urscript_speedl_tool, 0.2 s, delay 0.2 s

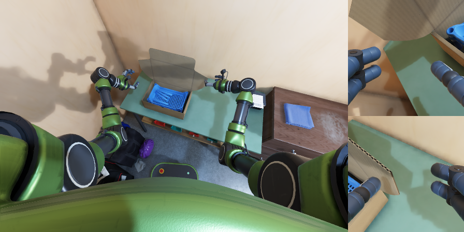R 239 635 562, -27 54 79, 95 0 32, 58, tips 0 -38 145, 12 36 146, -12 37 146. L -269 678 618, 42 48 77, 43 65 -63, 57, tips 0 38 145, 12 -37 146, -12 -36 146. Base. Camera 1661, 0 90 44, 100 0 0

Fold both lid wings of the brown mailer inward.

speedl(in_tool([0.000, 0.000, 0.000, 0.00, 0.00, 0.00]), a=5) # right
rq_move(138) # right
set_thumb([0.000, 0.000, 0.000]) # right
set_index([0.000, 0.000, 0.000]) # right
set_middle([0.000, 0.000, 0.000]) # right
speedl(in_tool([0.039, -0.147, 0.125, -0.13, 0.06, -0.09]), a=5) # left
rq_move(137) # left
set_thumb([0.000, 0.000, 0.000]) # left
set_index([0.000, 0.000, 0.000]) # left
set_middle([0.000, 0.000, 0.000]) # left
set_base([0.000, 0.000, 0.00])
